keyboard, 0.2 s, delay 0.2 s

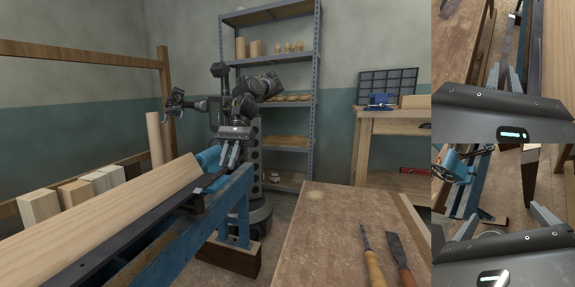R -304 174 1527, -6 61 -79, -98 13 17, 110. L 21 206 604, -34 71 -61, -88 0 48, 18. Camera 1082, -1 23 97, 100 6 0

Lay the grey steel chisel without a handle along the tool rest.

L> a37 f8 s1 q1 x18
